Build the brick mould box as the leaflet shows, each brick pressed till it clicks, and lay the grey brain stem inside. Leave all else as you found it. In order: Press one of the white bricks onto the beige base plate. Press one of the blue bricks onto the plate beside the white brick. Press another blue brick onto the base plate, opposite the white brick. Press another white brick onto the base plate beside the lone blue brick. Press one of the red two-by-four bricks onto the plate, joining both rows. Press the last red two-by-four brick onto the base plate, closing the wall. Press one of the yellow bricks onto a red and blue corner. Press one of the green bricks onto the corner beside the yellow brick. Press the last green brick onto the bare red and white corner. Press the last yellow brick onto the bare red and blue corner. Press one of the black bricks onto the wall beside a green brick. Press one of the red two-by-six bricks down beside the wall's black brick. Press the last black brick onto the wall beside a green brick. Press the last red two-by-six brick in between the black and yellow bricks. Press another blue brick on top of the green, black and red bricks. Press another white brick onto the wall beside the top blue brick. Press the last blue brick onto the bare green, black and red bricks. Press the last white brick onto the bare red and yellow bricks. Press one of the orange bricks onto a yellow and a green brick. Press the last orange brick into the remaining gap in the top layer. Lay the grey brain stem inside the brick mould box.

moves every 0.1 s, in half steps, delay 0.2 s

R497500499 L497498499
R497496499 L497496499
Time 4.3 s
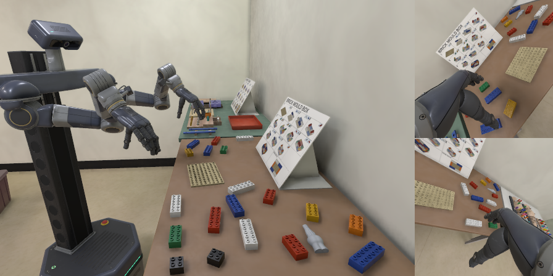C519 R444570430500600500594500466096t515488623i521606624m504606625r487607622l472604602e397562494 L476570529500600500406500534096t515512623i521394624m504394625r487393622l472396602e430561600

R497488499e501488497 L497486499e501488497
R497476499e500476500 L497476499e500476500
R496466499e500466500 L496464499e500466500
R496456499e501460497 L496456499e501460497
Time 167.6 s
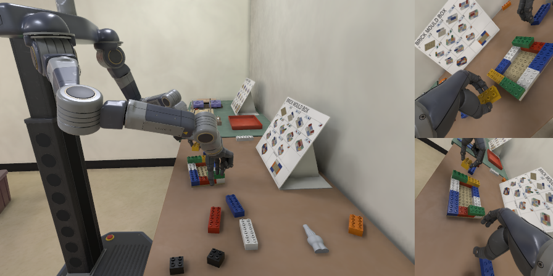C519 R504599428499600501544499590059t515510624i524584626m506584625r490541565l479540559e424528381 L486597505500600500404500526027t516475624i523433625m506433625r490457556l478458551e409565570

R498498444498538500500e466494478 L515498457500528500500
R498498444498538500500e470488478 L511498457498530500500
R498498446500538500500e473486480 L509498457498530498500
R498498446500538498500e473488482 L507498457500528498500
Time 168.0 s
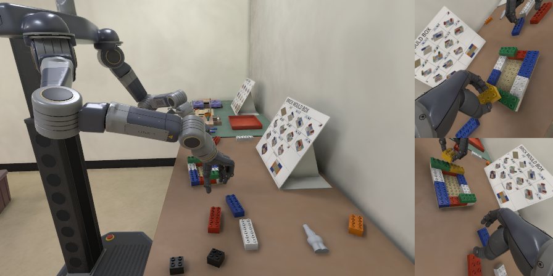C519 R503599416499600501569500573059t515510624i524584626m506584625r490540566l479539560e416527376 L489597496499600500412499547027t515475624i523433625m506433625r490457556l478458551e420561570

R498498446498538498500e475484484 L505498456500528500500
R496498446500538500500 L503500456498528500500
R498498444500538500500 L501500456498528500500
R498498446500538500500 L497498454500528500500e537476485
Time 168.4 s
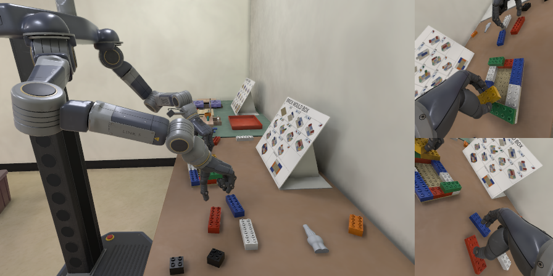C519 R503599404500600501587499550059t515510624i524584626m506584625r490540566l479539560e410524372 L491597485500600500424500565027t515475624i523433625m506433625r490457556l478458551e429556568

R498498448500538500500 L495498454500528498500e537474483
R496498446498540500500 L493498454498528498500
R498498446498540500500 L493498454498530500500
R498498446500538500500e502478494 L493498454500530500500
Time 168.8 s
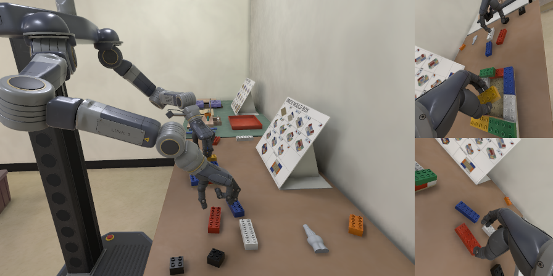C519 R503599391500600501598500522059t515510624i524584626m506584625r490540566l479539560e407520369 L490597475500600500440500580027t515475624i523433625m506433625r490457556l478458551e436551564

R498498444500538500500 L493498454500528500500
R498498446500538500500 L493498452498528500500
R496500446500540500500 L493498454498528500500
R496504446498540500500 L491500455500528500500
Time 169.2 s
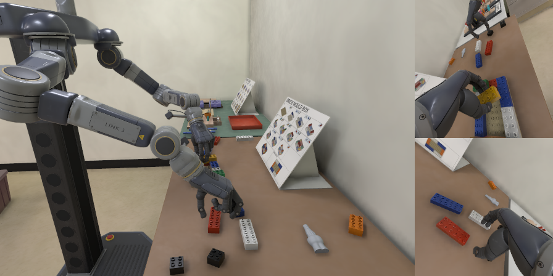C519 R503599377500600501599500490059t515510624i524584626m506584625r490540566l479539560e406516368 L489597463500600500462500592027t515475624i523433625m506433625r490457556l478458551e443547557

R498508448498538500500e506504504 L493500454500528500500
R499512450500536500500e515512507 L493504460500524500500
R499520456500532500500e513518509 L494512472498518500500
R498524468500524500500e513520509 L495516484498512498500
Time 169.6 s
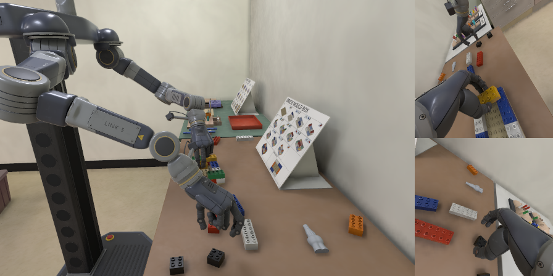C519 R503601366500600500594500465059t515510624i524584626m506584625r490540566l479539560e406517369 L488598454500600501479499598027t515475624i523433625m506433625r490457556l478458551e447543547

R497520486500514500500 L498512496
R498510498 L498504502
R498502502
L496500502
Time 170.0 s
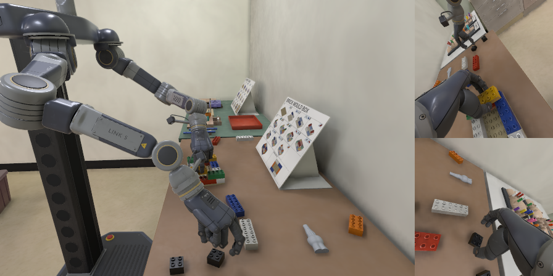C519 R503606362500600501589500454059t515510624i524584626m506584625r490540566l479539560e408521370 L488600452500600500484500599027t515475624i523433625m506433625r490457556l478458551e447544545

R498498502
hold
L498502502
L498512502498500500500
L498518502496502498500
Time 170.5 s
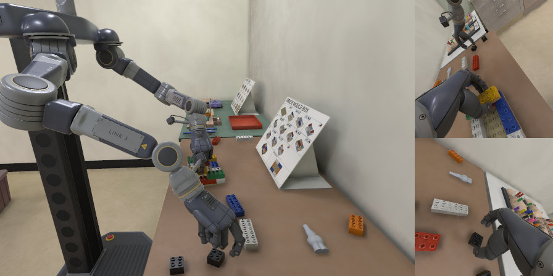C519 R503606362500600500589500454059t515510624i524584626m506584625r490540566l479539560e408521370 L488601452500600500484500599027t515475624i523433625m506433625r490457556l478458551e447544545

L500520502
L502516504
L500510502
L500506502
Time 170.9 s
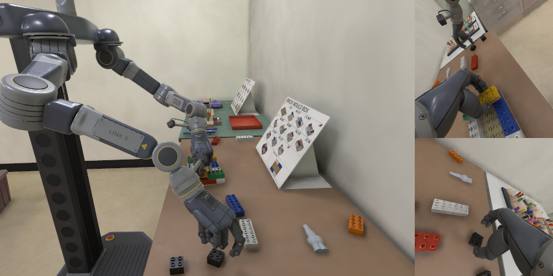C519 R503606362500600500589500454059t515510624i524584626m506584625r490540566l479539560e408521370 L488605452501600498485502599027t515475624i523433625m506433625r490457556l478458551e445546544

L500506502
L498508504
L498508504t502484496m500508497
Lt502483496
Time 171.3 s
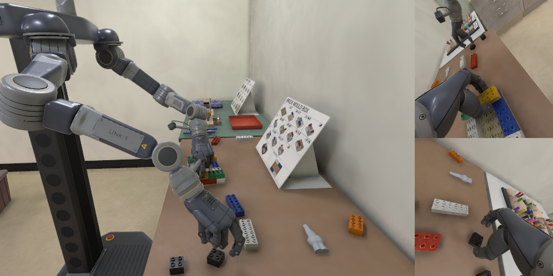C519 R503606362500600500589500454059t515510624i524584626m506584625r490540566l479539560e408521370 L488606452501600498485502599026t515475624i523433625m506433625r490457556l478458551e445546544

Lt502482496i499509498m500509497
Lt502482495
L498506504
L498500504500500502500
L498498504t501483496
L496498504e504494502
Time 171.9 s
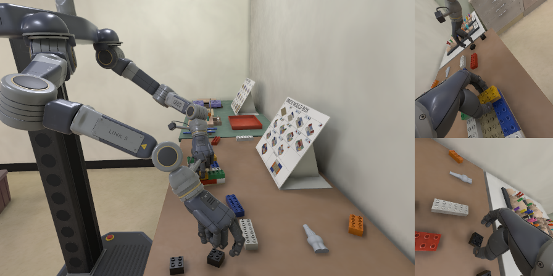C519 R503606362500600500589500454059t515510624i524584626m506584625r490540566l479539560e408521370 L488606452501600498485502599026t516475624i523433626m506433625r490457556l478458551e445546544

L496500504
Lt501485496i499508498m500508497
L498504502
L498506502t501486497
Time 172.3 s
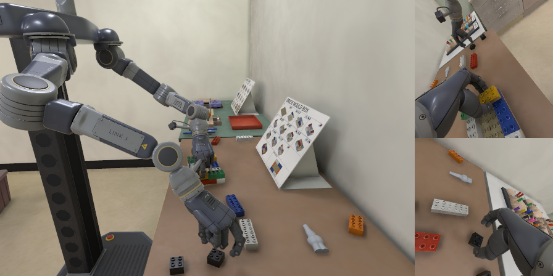C519 R503606362500600500589500454059t515510624i524584626m506584625r490540566l479539560e408521370 L488606452500600498485502599026t515475624i523433626m506433625r490457556l478458551e446545544

L498506502i500507498m499507497
Lt501484496
Li499507498
Lt501482495i499508498m500508497
Lt501481495
R496504500t500508500i500493500m500493500 Lt502473491i498513496m500512495
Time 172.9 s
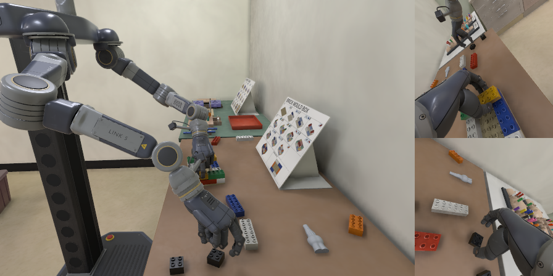C519 R503606362500600500589500454059t515510624i524584626m506584625r490540566l479539560e408521370 L488606452500600498485502599026t515475624i524434625m506434625r490457556l478458551e446545544

R492514499t500512500i500488500m500488500 Lt503467488i498516495m499515494
R490522499t500512500i500488500m500488500 Lt503466487
R492526499t500511500i500488500m500488500 L498506502i498517494m499516493
R496524498t500508500i500494500m500496500 L498508502
R498520500t500503500i500495500m500495500 L498514502
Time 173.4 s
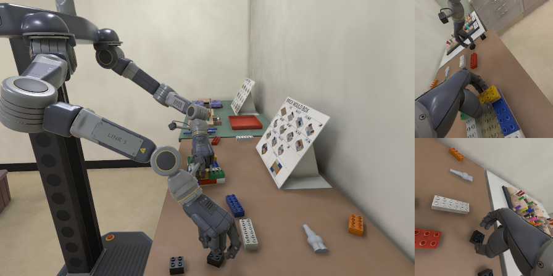C519 R501611361500600500589500454033t515522625i524571626m506571625r490540566l479539560e408524371 L488606452500600498485502599025t515474624i524434625m505434624r490457556l478458551e446545544

R498512500t501502499i500497499m500499500 L498522502
Rt501513496i499492498m500494498r500500498l500500498 L498528502
R500504502t502522493i498488496m499490496r500500497l501500497 L498532504
Rt502522493m499490496 L498532504
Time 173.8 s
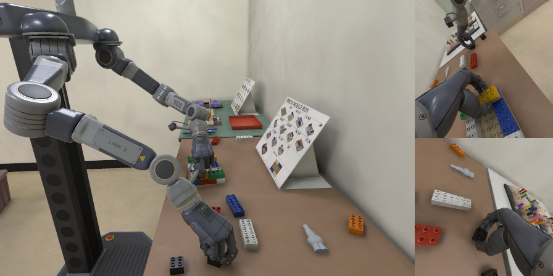C519 R501613361500600500589500454029t515524624i524568626m506568625r490540566l479539560e408525372 L488607452500600497485503599025t515475624i524435625m505435624r490457556l478458551e445546543

Rt502522494i498488497m499489497r500500497l501501497 L498532504
Ri499487497r500500497
Rl500500498 L498528506
R500502500t503521494i499488497m500490496r500500497l500500498 L496518506
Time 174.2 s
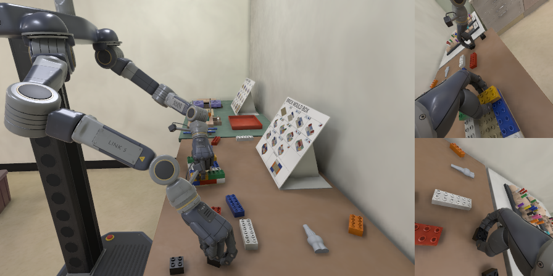C519 R501613361500600500589500454026t514526624i523567625m506567625r491540562l479540556e408526372 L488608452501600497485503599025t515476624i524436624m505436623r490457556l478458551e445546543

Rt502519495i499490497m500492497l500500498 L496510506
Rt502517495i499491497m500493497r499500497l500501498 L498504504
Rt502516496i499492498m500494498r499501497l500501498 L498500504
Ri499493498
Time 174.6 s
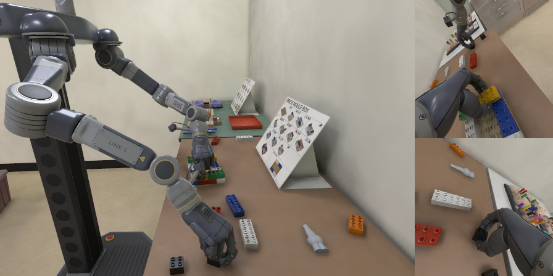C519 R501613361500600500589500454027t515525624i524566625m506566625r490540559l479540553e408525372 L488607452500600498485502599025t515476624i524435624m505435623r490457556l478458551e445546543

Rt502518496i499492498l500501499
Rt502519495r500501499l500501499
hold
R498500502 Lt502480495i499509498m500509498
R498496502t502518496r500502499 L498500502t500498500i500501500m500501500
R498490502 Lt500501500i500499500m500499500
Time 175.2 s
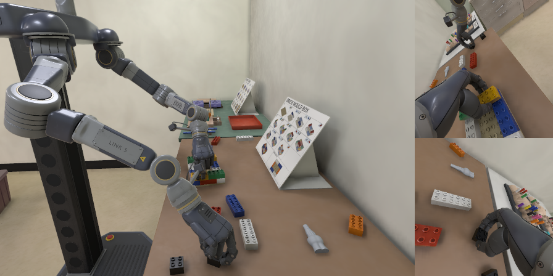C519 R501613361500600500589500454027t515525624i524566625m506566625r490542556l478542551e408525372 L489607452500600498485502599026t515476624i524435625m505435624r490457556l478458551e445546544

R498478502 L496498504t500502500i500497500m500497500
R498466506e499478492 L496496504t500503500i500496500m500496500
R499458514498498500500t501516496i499492498e497470490 L496490502t500507500i500493500m500493500r500501502l500501501
R500454526498496500500 L498478504500498500500t500513500i500485501m500485501r500502504l501502503
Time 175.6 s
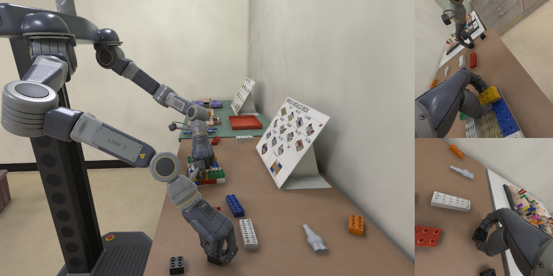C519 R501609361500600500589500454027t515525624i524566625m506567625r490543556l478542551e407523370 L488607452500600498485502599032t515478624i524432625m505432624r490457556l478458551e445546544

R499456538500494500500t501514496i499493498m500494498 L501466512500496500500t500510500m501487501r501503505l501502506
R499462550500490500500 L504464530500492500500i500491500r500501506l500500504
R502470562500488500500 L506472562500484500500l500500503e492502557
R503478574500488500500t502515496 L510484590500476500500m500499500r500500503l500500502e479510574
